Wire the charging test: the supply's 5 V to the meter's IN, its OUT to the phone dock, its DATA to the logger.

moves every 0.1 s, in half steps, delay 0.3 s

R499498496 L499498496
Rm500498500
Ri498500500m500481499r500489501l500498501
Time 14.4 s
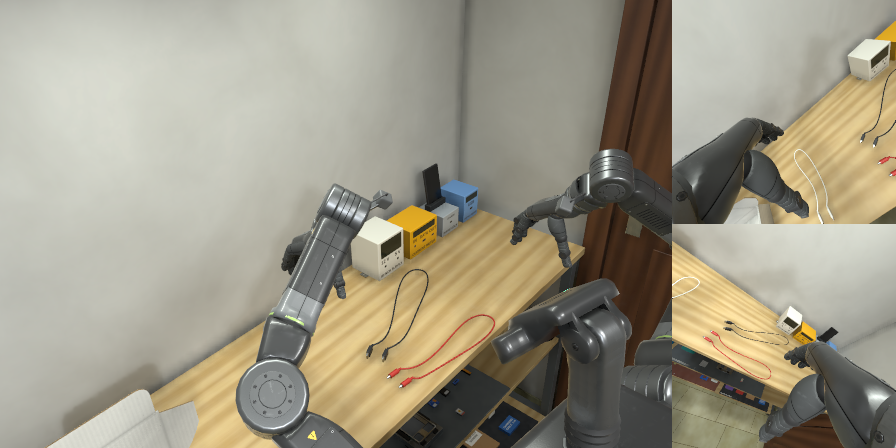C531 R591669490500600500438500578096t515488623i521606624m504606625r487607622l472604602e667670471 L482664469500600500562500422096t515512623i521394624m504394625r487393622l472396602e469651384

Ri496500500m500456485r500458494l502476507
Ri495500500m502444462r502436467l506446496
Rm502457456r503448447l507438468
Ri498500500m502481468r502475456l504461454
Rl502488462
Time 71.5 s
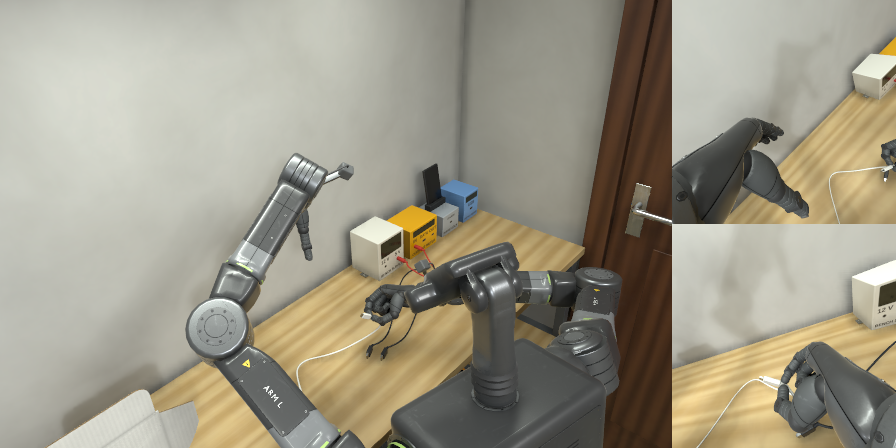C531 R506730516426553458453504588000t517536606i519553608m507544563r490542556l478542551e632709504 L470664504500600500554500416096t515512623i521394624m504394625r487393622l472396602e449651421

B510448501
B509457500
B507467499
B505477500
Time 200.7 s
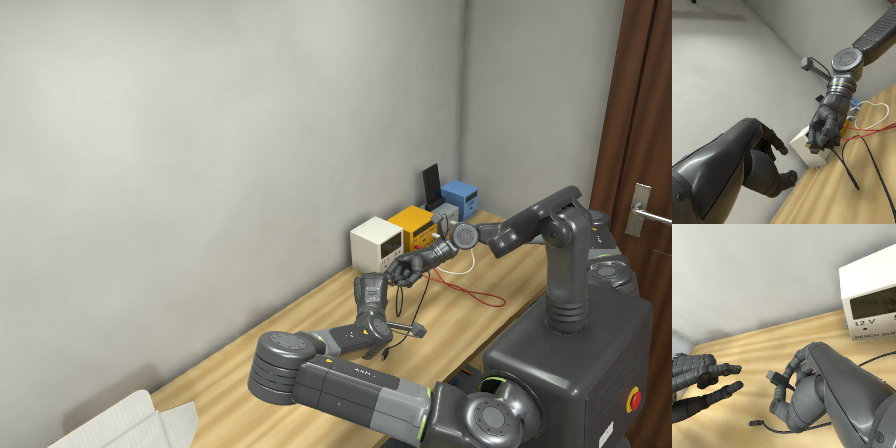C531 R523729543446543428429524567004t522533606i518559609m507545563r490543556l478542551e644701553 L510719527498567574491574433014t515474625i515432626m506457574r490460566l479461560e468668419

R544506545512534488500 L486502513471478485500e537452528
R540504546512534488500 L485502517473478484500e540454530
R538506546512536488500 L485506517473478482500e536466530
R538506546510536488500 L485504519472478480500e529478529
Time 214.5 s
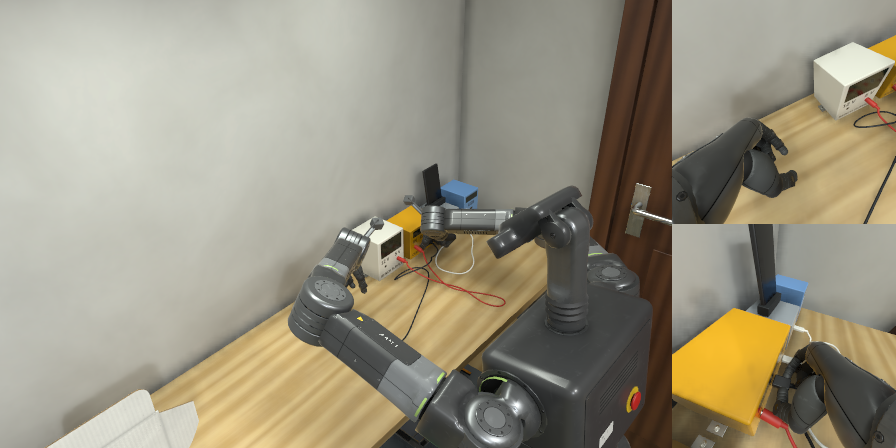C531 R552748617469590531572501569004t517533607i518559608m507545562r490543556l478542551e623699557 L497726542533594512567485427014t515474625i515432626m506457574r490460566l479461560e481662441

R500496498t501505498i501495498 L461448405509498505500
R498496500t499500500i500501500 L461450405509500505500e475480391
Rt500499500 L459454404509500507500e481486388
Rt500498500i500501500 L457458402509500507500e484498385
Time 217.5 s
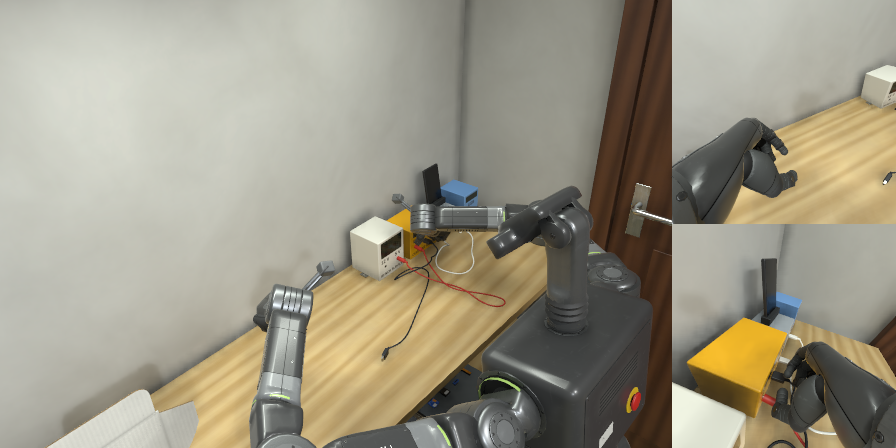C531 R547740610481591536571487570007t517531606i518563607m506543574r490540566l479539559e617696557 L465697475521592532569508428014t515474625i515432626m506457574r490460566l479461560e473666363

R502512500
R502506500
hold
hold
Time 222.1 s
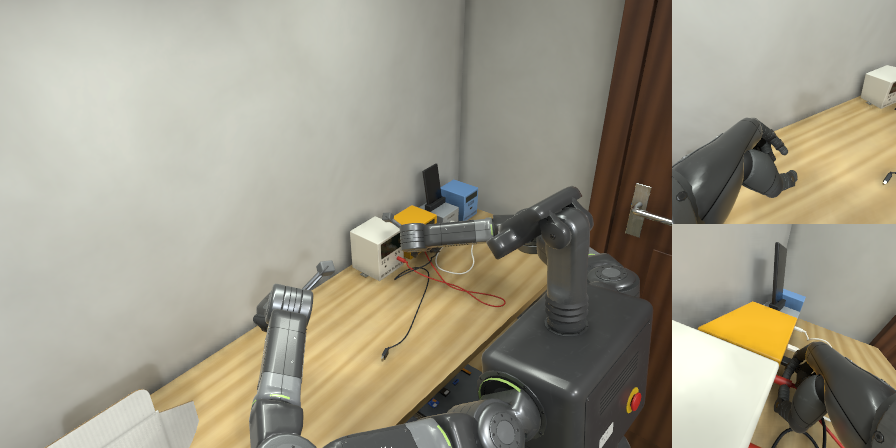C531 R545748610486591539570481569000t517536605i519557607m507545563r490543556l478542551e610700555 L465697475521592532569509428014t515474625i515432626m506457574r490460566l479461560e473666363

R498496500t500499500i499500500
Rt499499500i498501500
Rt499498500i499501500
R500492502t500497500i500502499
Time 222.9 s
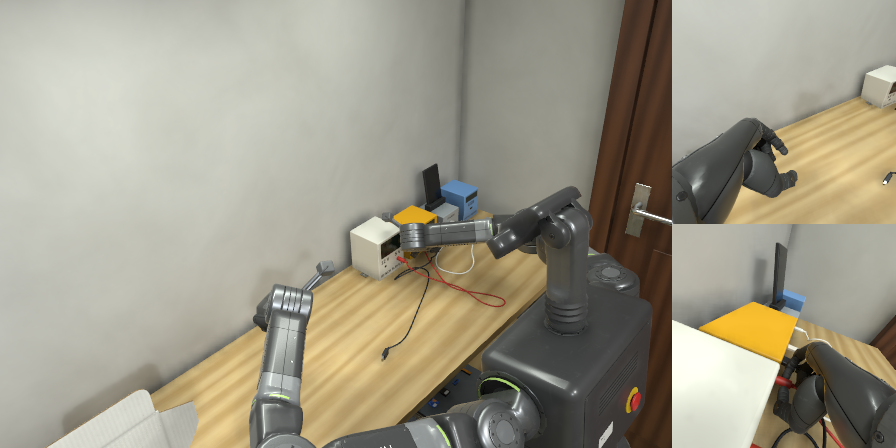C531 R545748610487591539570481569004t517533605i519559608m507545563r490543556l478542551e610700555 L465697475521592532569508428014t515474625i515432626m506457574r490460566l479461560e473666363

R519448482t501500501m500500507r500498507l501498505e521476504
R519458482i500501501m500500506l501499503
R514474487m499500506r500500504l501498504
R507488493r500500502
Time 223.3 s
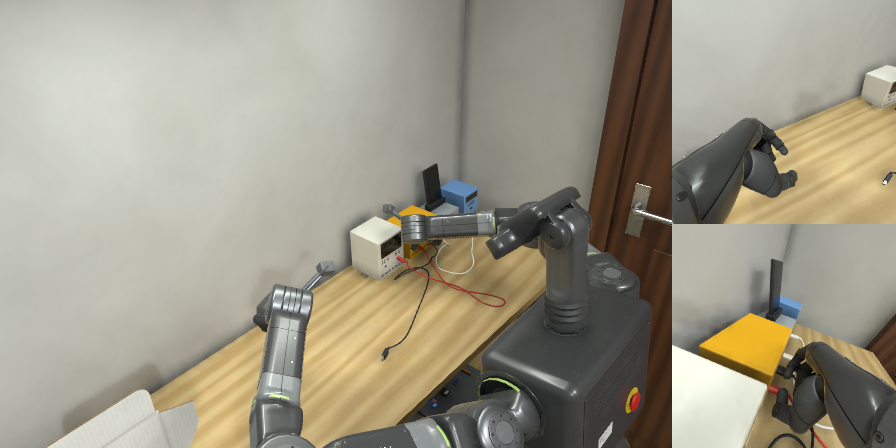C531 R546740609486591539570481569006t517531605i518561607m507544565r490542558l478541553e612696556 L465697475521592532569508428014t515474625i515432626m506457574r490460566l479461560e473666363

Rr500500502l501499503
Rm500500501l500500502
Rr500500502
R505498503t500499500i500501500r500499501
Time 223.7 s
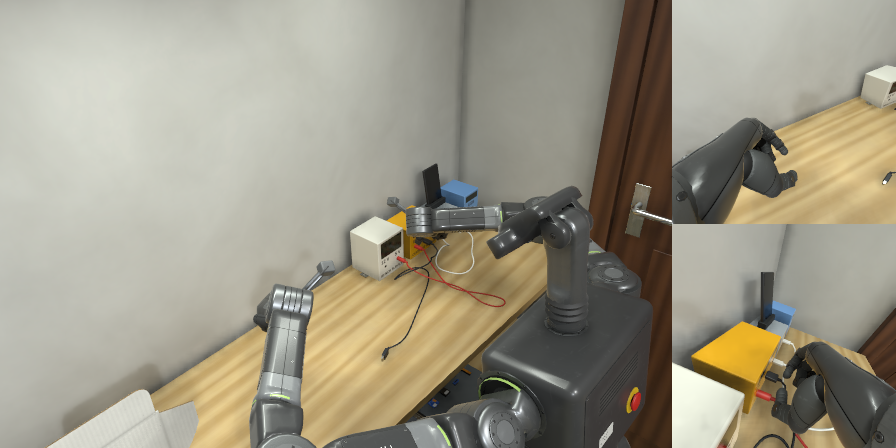C531 R549734606486591539570481569007t518531607i518562608m506544573r490541563l479539557e615693557 L465697475521592532569509428014t515474625i515432626m506457574r490460566l479461560e473666363

R516500520496500503500r500499501
R529504540491498508500
R540510556484498515500
R545514561479500520500
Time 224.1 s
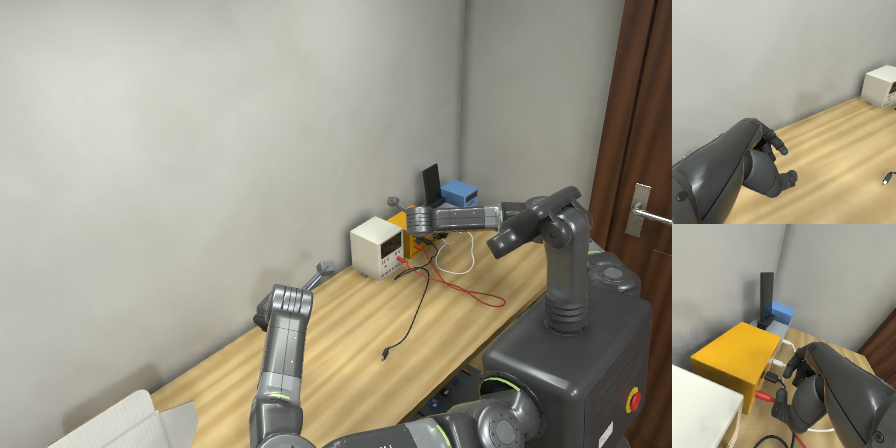C531 R549734607486591539570481569007t518531607i518563608m506543574r490541566l478539559e615693557 L465697475521592532569509428014t515474625i515432626m506457574r490460566l479461560e473666363

R540518554478500524500e539500501
R532520541478500524500
R524522530478500524500
R518528521480500524500
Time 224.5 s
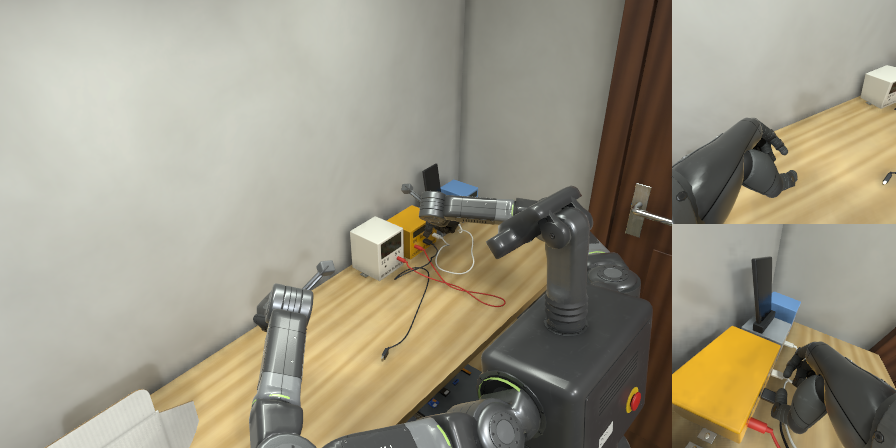C531 R557737618476593527571497571008t518530607i518563608m506544574r490540566l478539559e622694557 L465697475521592532569509428014t515474625i515432626m506457574r490460566l479461560e473666363

R510532510489500516500
R505534503
R500524498
R500512498
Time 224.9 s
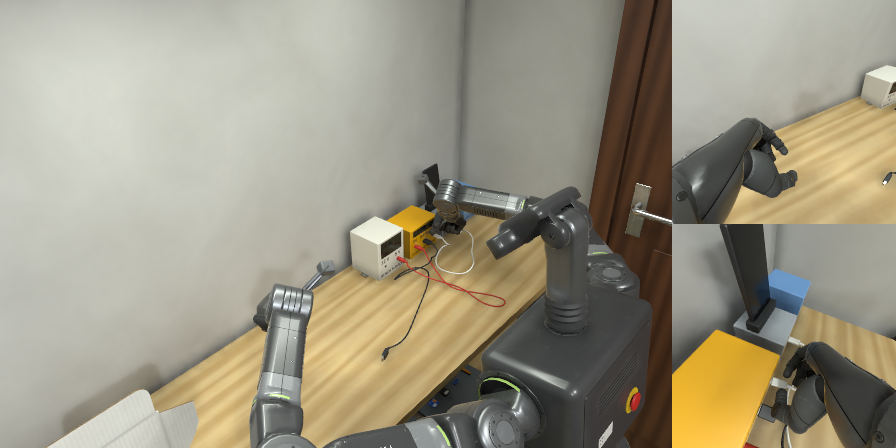C531 R560743624461591513569520569008t518530607i518563608m506544574r490540566l478539559e628696557 L465697475521592532569509428014t515474625i515432626m506457574r490460566l479461560e473666363

R502502498
hold
Rt500503500i500497500
Rt500505500i500495500
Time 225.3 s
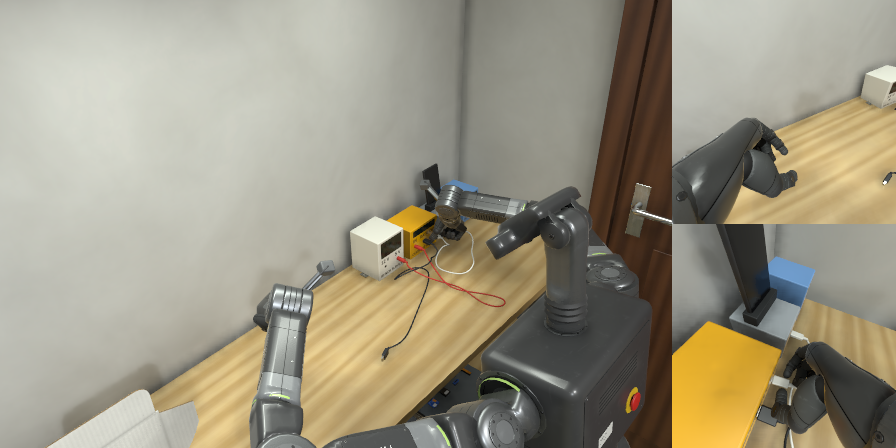C531 R560748624460591513569521569008t518530607i518563608m506544574r490540566l478539559e629698557 L465697475521592532569509428014t515474625i515432626m506457574r490460566l479461560e473666363

Ri500495500
Ri501495500
Rt500499499i500498499
Rt500501498i500496497m500500499r500500498l501500499
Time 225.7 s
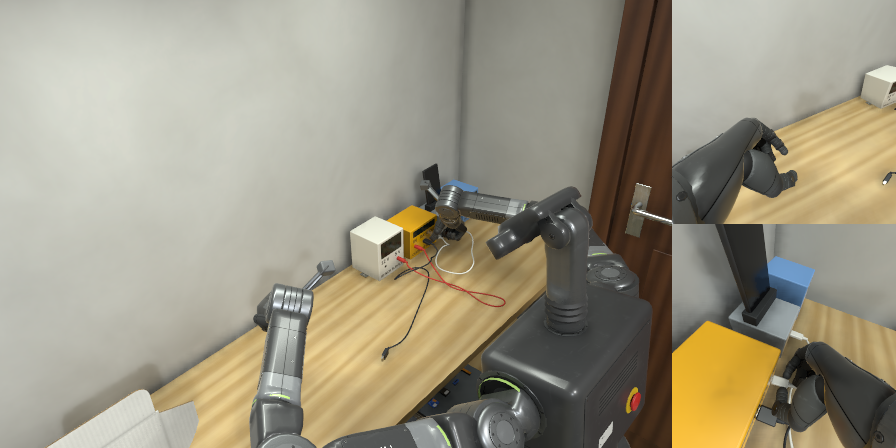C531 R560748624460591513569521569004t518533607i518560608m506544574r490540566l478539559e629698557 L465697475521592532569509428014t515474625i515432626m506457574r490460566l479461560e473666363

Rt501505497i501494496m500500497r500500497l501500497
R500498498t500506497
Rt500507497i501494497m500500497r500500497
Rm500500497r500500497l501501497
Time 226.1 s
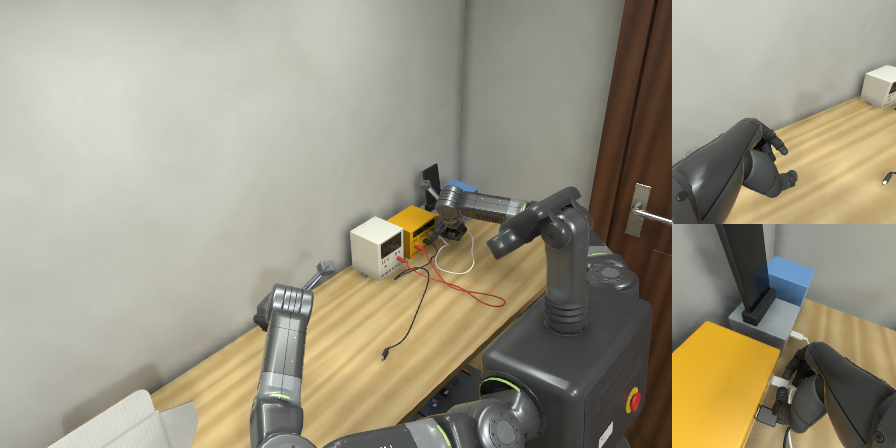C531 R561748624460591513569521569003t518533606i518559608m506543573r490540565l479539559e629698557 L465697475521592532569509428014t515474625i515432626m506457574r490460566l479461560e473666363

Ri501494497m500500497
Rm500500497r500500497
Rm500500497r500501497l500500498
Rt501508496i501492496m500500497l500500498
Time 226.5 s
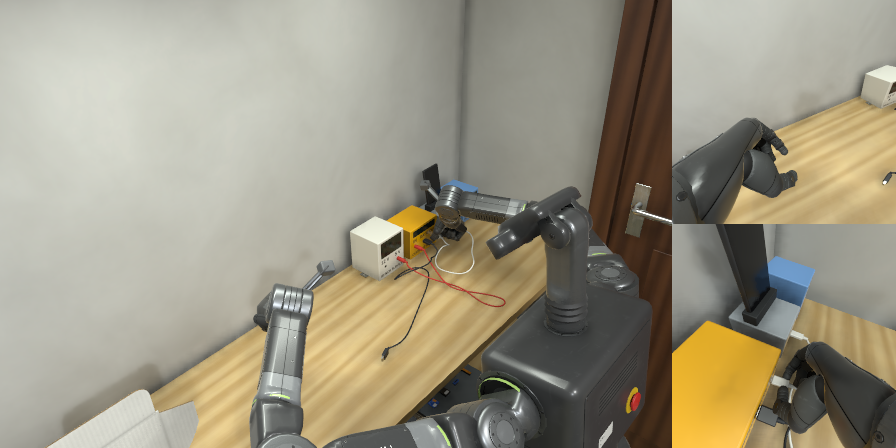C531 R560748624460591513569521569001t518534606i518558607m506544569r490540561l479540555e629698557 L465697475521592532569509428014t515474625i515432626m506457574r490460566l479461560e473666363

Rt502513493i503487493m500500497l500501498
Rt502516491i503484491m500501498r500501498l500501499
R496494499494500499500t502517491m500501498l500501499
R490492500490500500500r500501499
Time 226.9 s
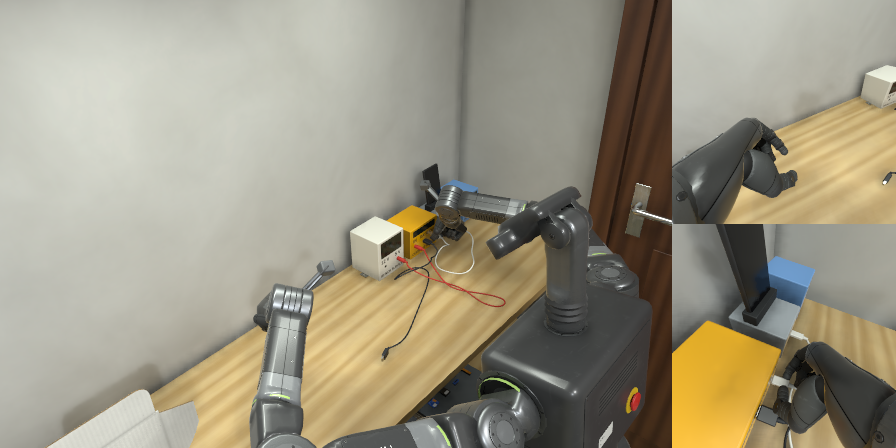C531 R560748624460591513569521569001t518535606i518558607m506544566r490541558l479540553e629698557 L465697475521592532569509428014t515474625i515432626m506457574r490460566l479461560e473666363

R486490502488502500500i503484491r499501499l500501499
R486490502490502502500i503484490
R486492500496500501500
R488496500504498501500
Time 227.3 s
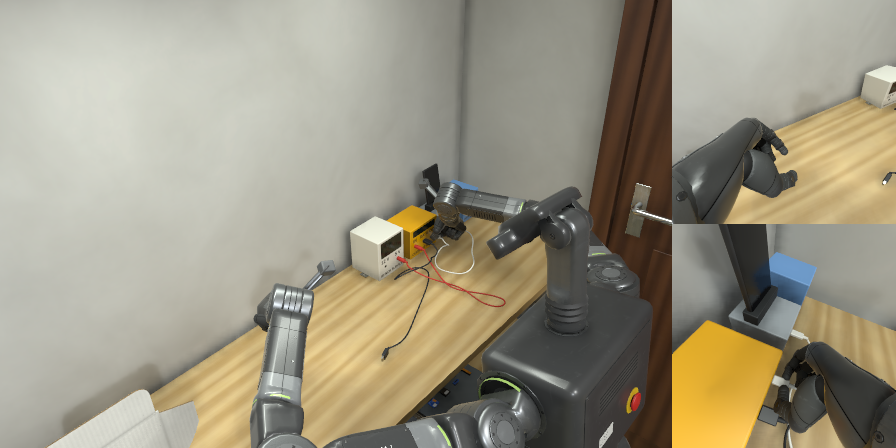C531 R560748624460591509570524568000t517536606i519557608m506545563r490542557l478541552e627698557 L466697475521592532569509428014t515474625i515432626m506457574r490460566l479461560e473666363

R490496500514496502500
R490498500523494502500
R490498502522494500500
R490498502518496501500
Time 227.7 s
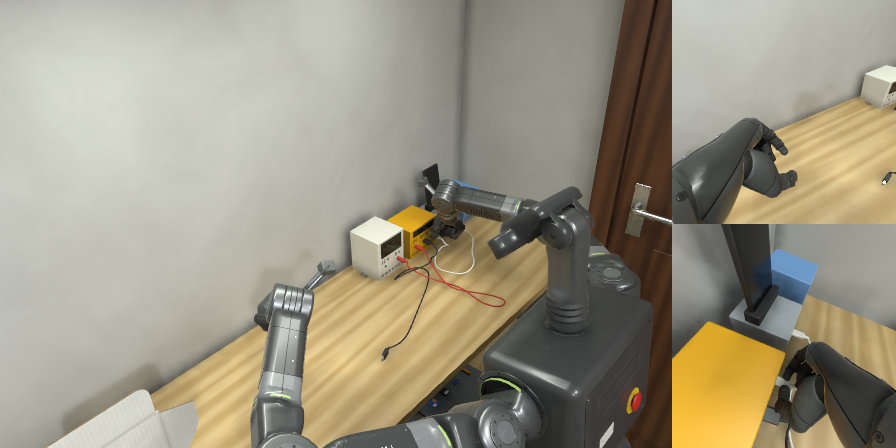C531 R560747624460591508570525567000t516536605i518558608m506545563r490542556l478542551e624698557 L466697475521592532569509428014t515474625i515432626m506457574r490460566l479461560e472666364

R488496502502498502500
R488494502488500502500
R486494502482502501500
R486494502486502500500
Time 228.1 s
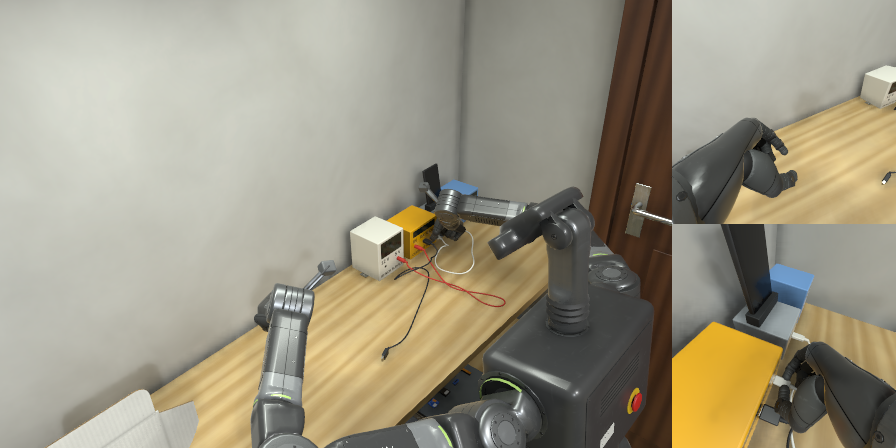C531 R560748624460590518569517571000t516536605i518558608m506545563r490542556l478542551e628699556 L466697475521592532569509428014t515474625i515432626m506457574r490460566l479461560e473666364

R486494502498498500500
R488496502508496501500
hold
hold
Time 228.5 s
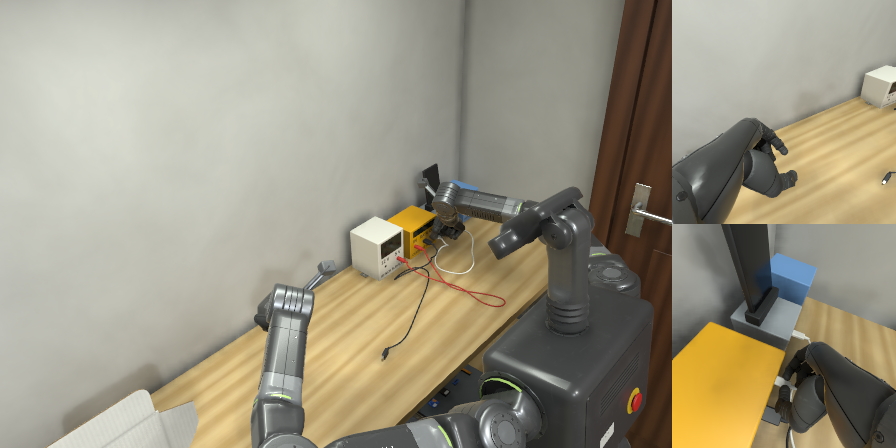C531 R559747624460591510570523568000t516536605i518558608m506545563r490542556l478542551e625698557 L466697475521592532569509428014t515474625i515432626m506457574r490460566l479461560e472666364

R494496501
R502496500e508492501
R504496497t506515491r500501499
R504496497
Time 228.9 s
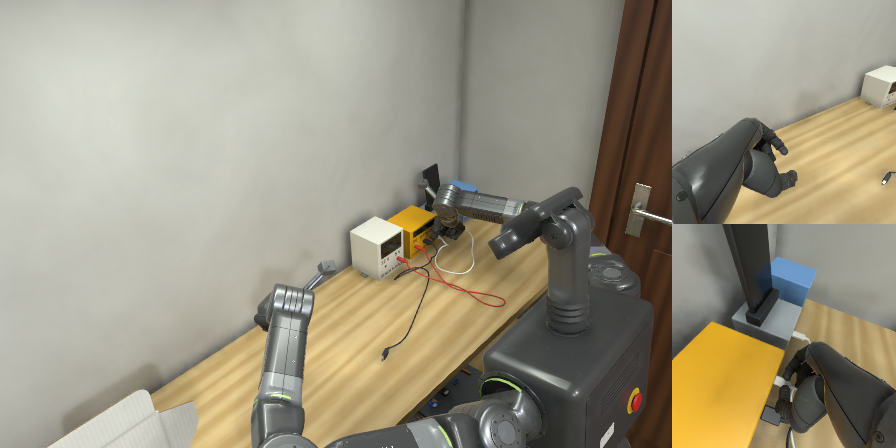C531 R559747624460591513570521569000t516536605i518558608m506545563r490542556l478542551e626698557 L466697475521592532569509428014t515474625i515432626m506457574r490460566l479461560e473666364

hold
Rt503512493i503487492
R500496500t501504498i501495498
R498496500t499500500i500501500
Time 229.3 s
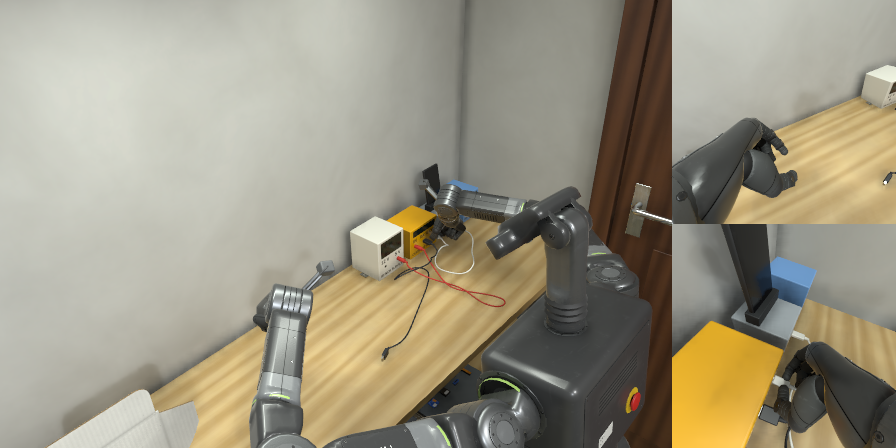C531 R560747624460591512569521569000t518536606i518557608m506545563r490543556l478542551e628697557 L465697475521592532569508429014t515474625i515432626m506457574r490460566l479461560e473666363

Rt500499500
Rt500498501i500502500
R500492500t500496502i500502500
R500486498t500495501i500503500
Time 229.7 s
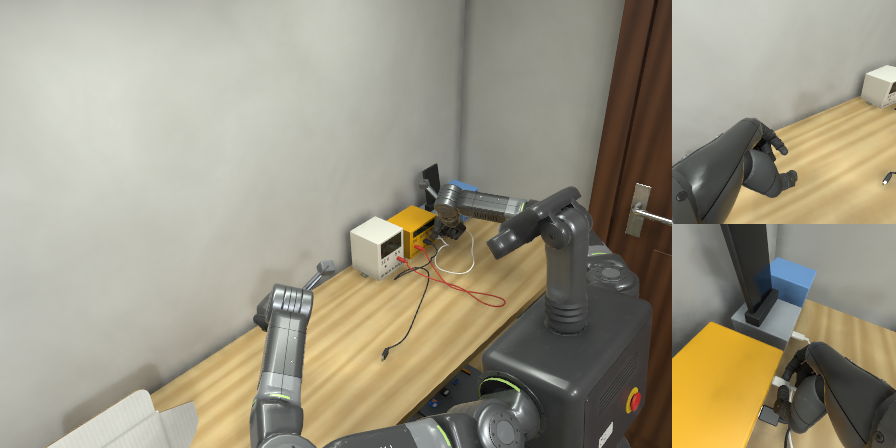C531 R560747624460591513569521569001t517535606i518558608m506545563r490543556l478542551e628697557 L465697475521592532569509428014t515474625i515432626m506457574r490460566l479461560e473666363

R504470497t500497500
R507456493t500499499i499503500m500499504r500499502l500499501
R512448488m500499507r500498506l501498505
R519448480m500498508r500499505l500498504
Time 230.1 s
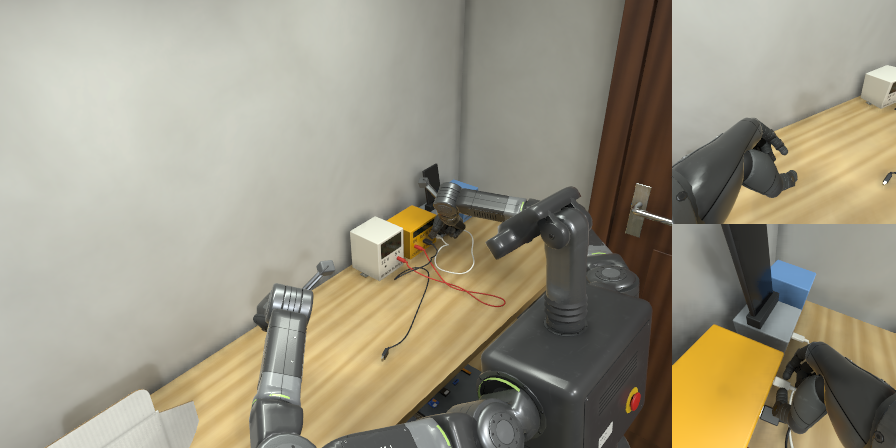C531 R559745624460591513569521569007t517531607i518561608m506545563r490543556l478542551e628697557 L465697475521592532569508428014t515474625i515432626m506457574r490460566l479461560e473666363

R519460480i500500499m500500506r500499503l501498506
R514472487m500500504r500498504
R505486493l501499504
Rm500500502
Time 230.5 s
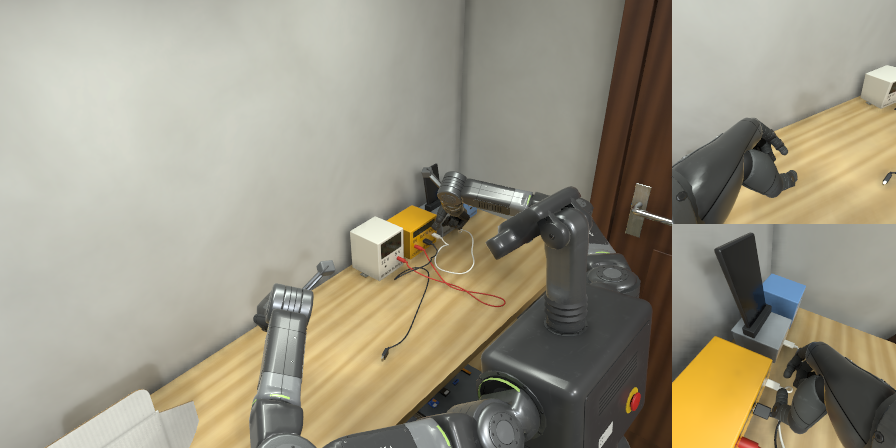C531 R563735621460591513569521569007t517531606i518564608m506543571r490541561l478540556e632693557 L465697475521592532569509428014t515474625i515432626m506457574r490460566l479461560e473666363

Rr500500502
hold
R502500498r500501501 L502498498
R500512498r500501501e494536501 L500512500e485542509
R500532500e488584502 L500532502e472592517
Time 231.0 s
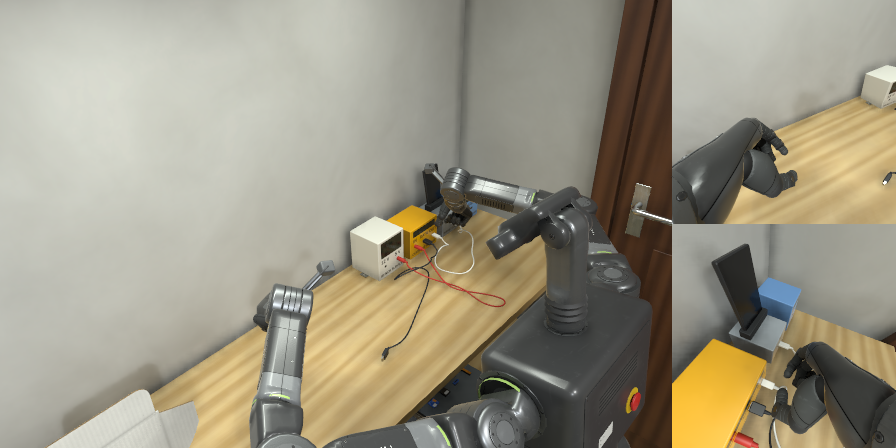C531 R563733621460591513569521569007t517531606i518563608m506543574r490539565l479539559e633693557 L465697475521592532569508428014t515474625i515432626m506457574r490460566l479461560e473666363

R498552500500500498500e482614503 L496550501498500498500e467620520
R498552500e480618501 L498550498e473618521
R500540498500500500500e478612500 L500540498e477608520
R504522497e476602500 L503524495502500502500e480596524
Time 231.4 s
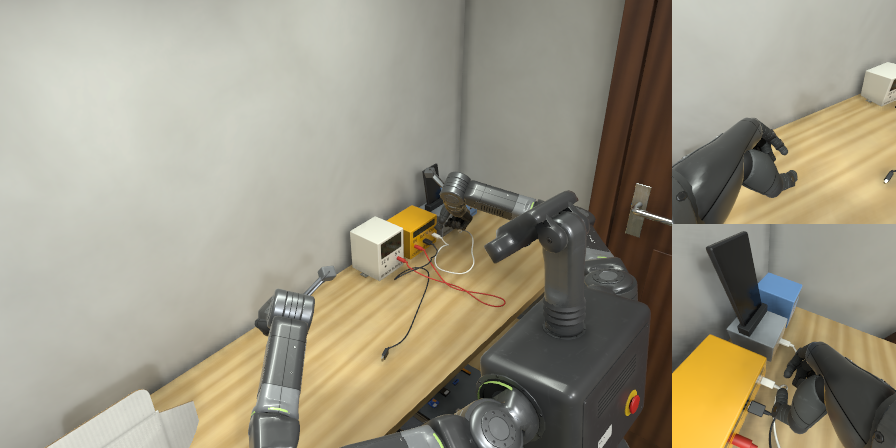C531 R563740621460591512569521569007t517531606i518563608m506543574r490540566l479539560e631707557 L465703476522593531569508428014t515474625i515432626m506457574r490460566l479461560e468681366

R506504497502500502500e473578497 L507504495e484572523
R504494497e479542496 L505494495e491536516
hold
hold
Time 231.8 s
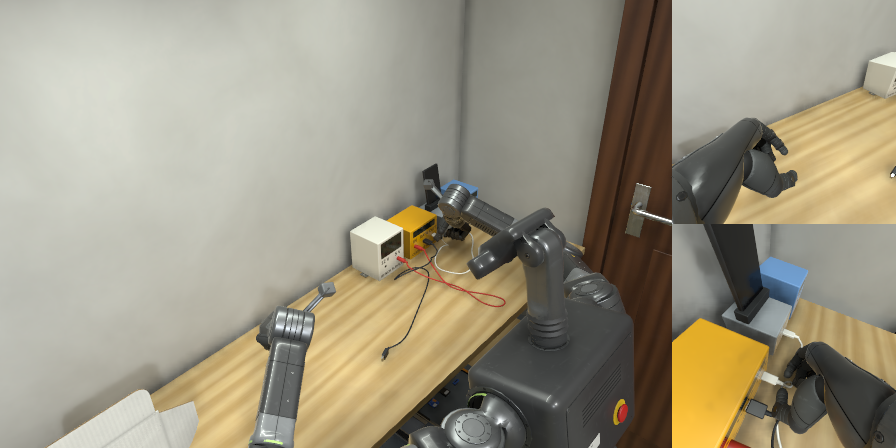C531 R563746621460591512569521569007t517531606i518563608m506543574r490540566l479539560e628724557 L465710475522592531569508428014t515474625i515432626m506457574r490460566l479461560e465697369

hold
hold
L500494500
L500484500
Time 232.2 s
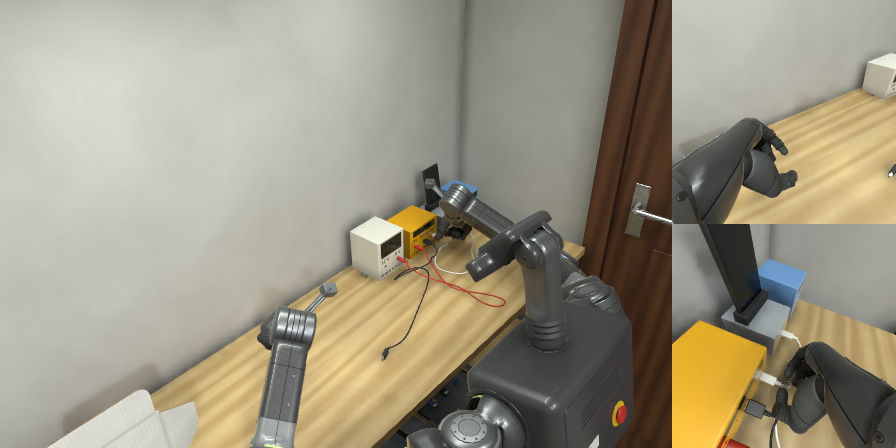C531 R564745620460591513569521569007t517531606i518563608m506543574r490540566l479539560e625729556 L465709475521592532569509428014t515474625i515432626m506457574r490460566l479461560e464702371

L500470502e497480509
L500460502e499466506
L502454500e501462504
L502456498e501466506
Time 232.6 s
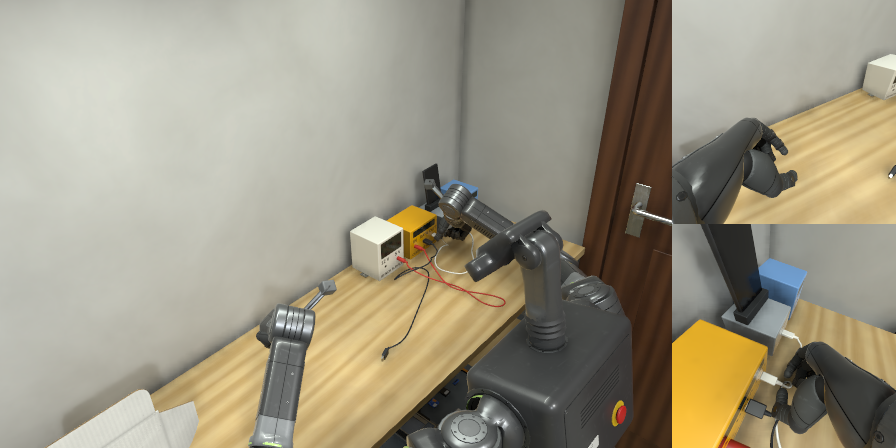C531 R563745621460591513569521569007t517531606i518563608m506543574r490540566l479539560e625729556 L465706475522592532569508428014t515474625i515432626m506457574r490460566l479461560e463700372

L502464498e502470502
L502478498
hold
hold
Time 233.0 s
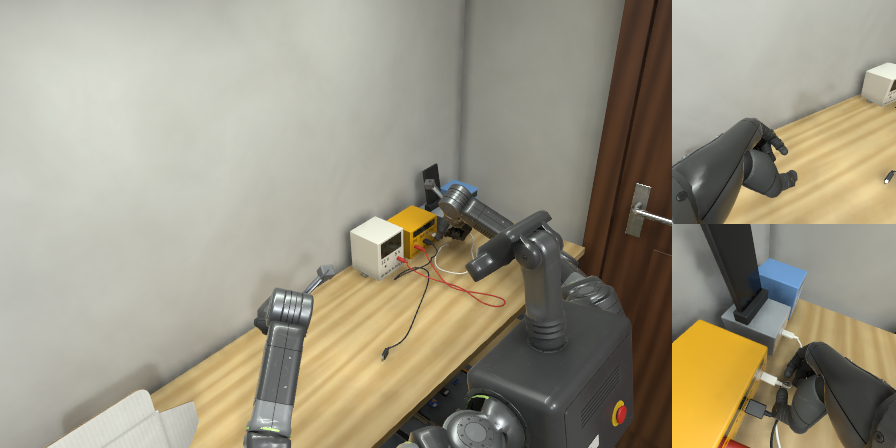C531 R563745621460591513569521569007t517531606i518563608m506543574r490540566l479539560e625729556 L465698476521592532569508428014t515474625i515432626m506457574r490460566l479461560e463694373

hold
R505480481500498500500t500499500
R505462459502494498500
R496452432504480497500
R483454412504468497500
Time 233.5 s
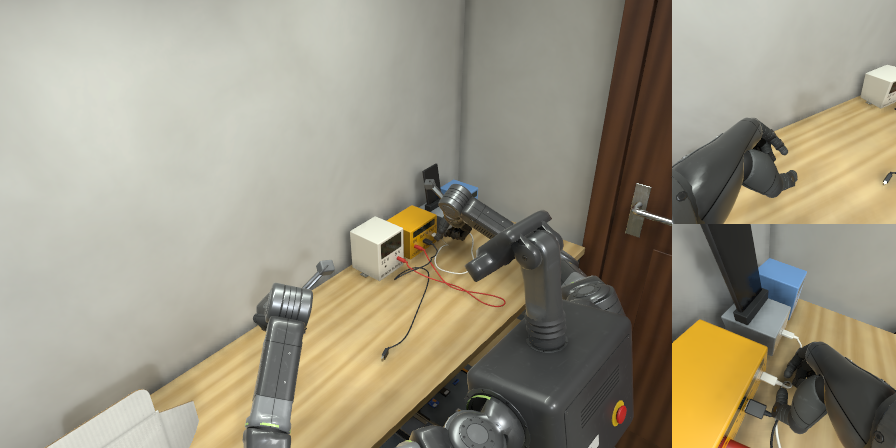C531 R563745620460591513569521569007t517531606i518563608m506543574r490540566l479539560e626729556 L465697476521592531569508428014t515474625i515432626m506457574r490460566l479461560e464692373

R472462399504462497500e522490500 L500498498
R464470397504460497500e525472506
R460478397504460497500e524460508
R456482400502460498500e518454509
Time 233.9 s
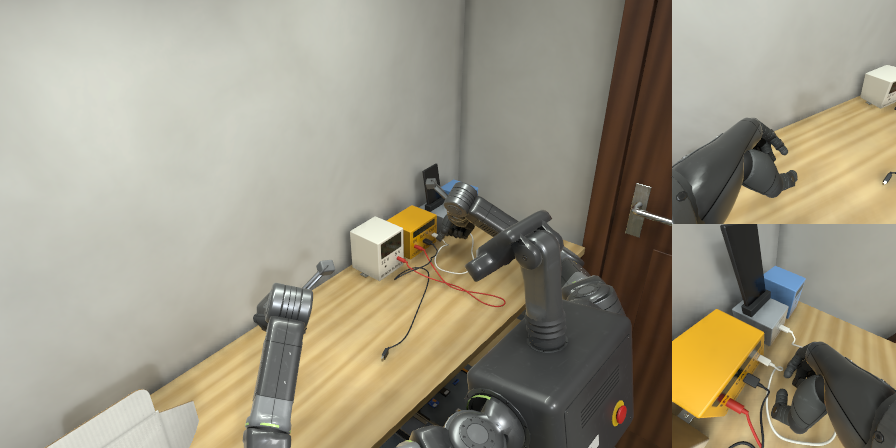C531 R562737608460591510560518578008t517530606i518563608m506543574r490540566l479539560e629729556 L465697475521592532569508428014t515474625i515432626m506457574r490460566l479461560e464692373

R457484402502458500500e505464507
R457488404502458500500e493480505
R455492406502458500500e483482505
R454492411504460499500e479484506
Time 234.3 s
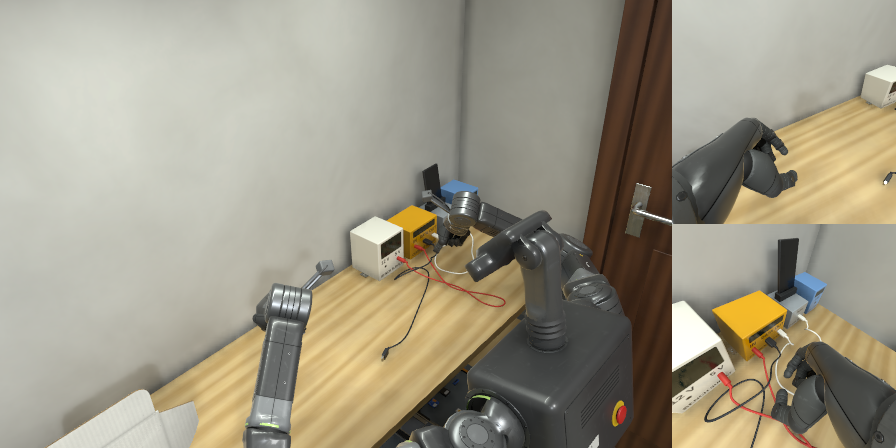C531 R554733587460592502536514592008t517530606i518563608m506543574r490540566l479539560e634722557 L465697475521592532569508428014t515474625i515432626m506457574r490460566l479461560e464692373

R457494414504460499500
R459496416504460501500
R459498418502460502500
R460500420502460502500
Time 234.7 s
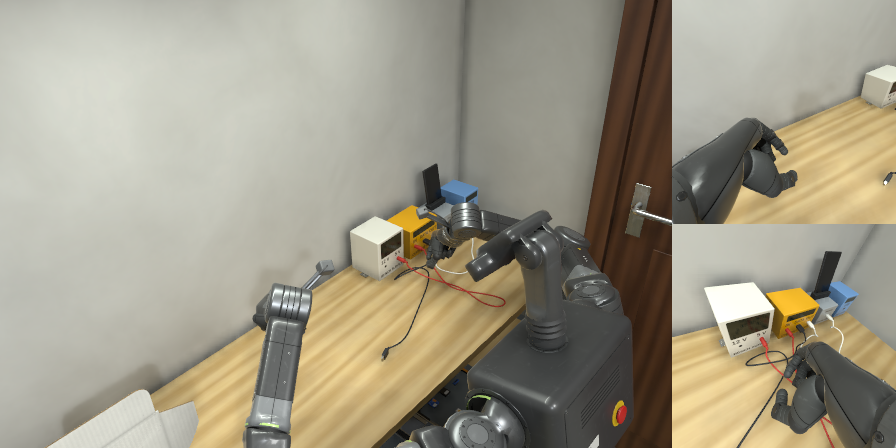C531 R543731565462592492505510599008t517530606i518563608m506543574r490540566l479539560e630717559 L465697475521592532569508428014t515474625i515432626m506457574r490460566l479461560e464692373

R460502424504460501500
R463504427504460501500
R463504429502460502500e469504499
R466506433502460502500
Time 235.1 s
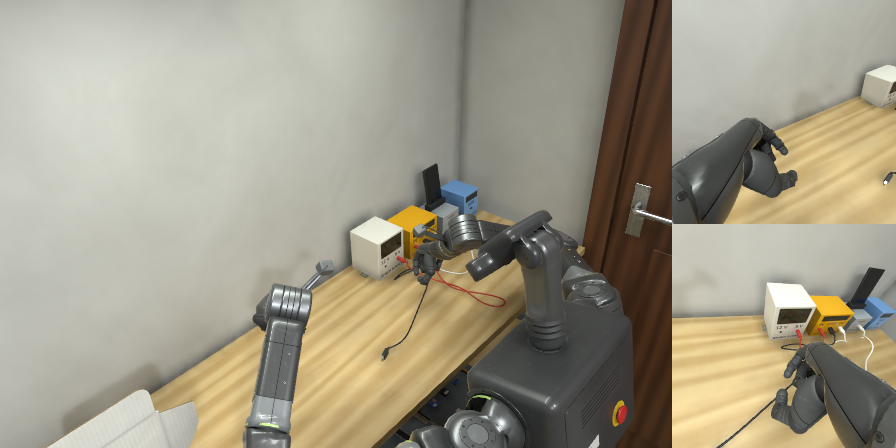C531 R536731550465592485480508598008t517530606i518563608m506543574r490540566l479539560e624719559 L465697475521592531569508428014t515474625i515432626m506457574r490460566l479461560e464692373

R469506436503460504500
R469510440503460504500
R470512442503460504500
R472514446503462504500
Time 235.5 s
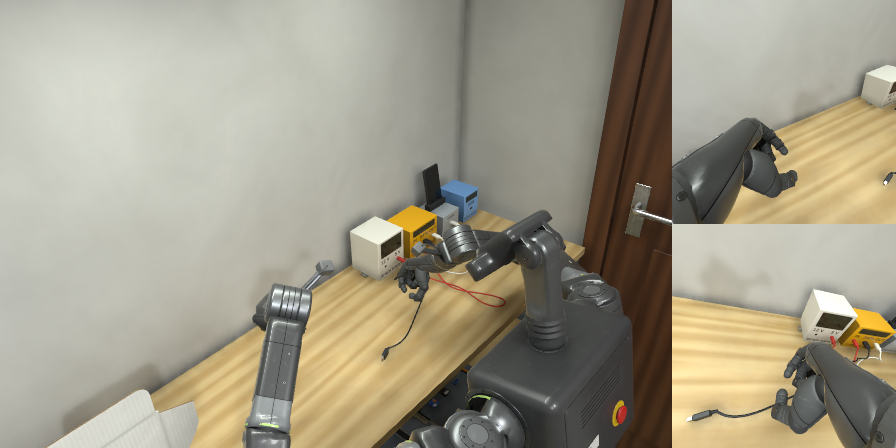C531 R528732535470593478453505588008t517530606i518563608m506543574r490540566l479539560e617720559 L465697475521592532569508428014t515474625i515432626m506457574r490460566l479461560e464692373

R475516450503460504500e480526491
R478520455501460504500e484530491
R479526461501460504500
R482532467500464502500
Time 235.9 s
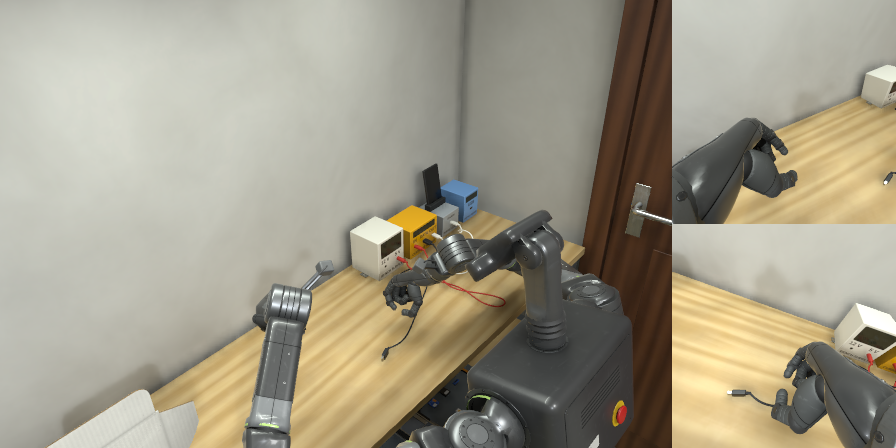C531 R521735522475593472430502571008t517530606i518563608m506543574r490540566l479539560e611724558 L465697475522592532569508428014t515474625i515432626m506457574r490460566l479461560e464692373

R489538473500474502500
R495540483500486502500
R501528494
hold
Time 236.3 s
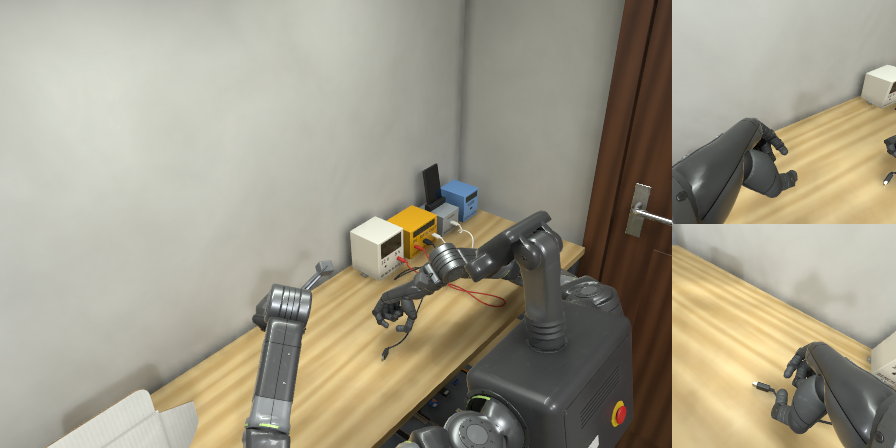C531 R517741514482593467412501548008t517530606i518563608m506543574r490540566l479539560e608729556 L465697475522592532569508428014t515474625i515432626m506457574r490460566l479461560e464692373

hold
hold
hold
R502498500
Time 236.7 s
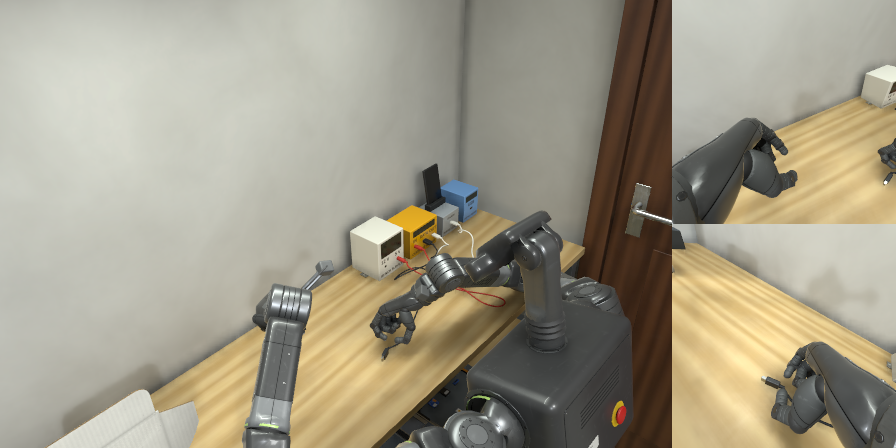C531 R516747511484593466409500543008t517530606i518563608m506543574r490540566l479539560e610733555 L465697475522592532569508428014t515474625i515432626m506457574r490460566l479461560e464692373

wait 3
R496512503
R493526505
R493534505
R494530503
R498522502500500500500
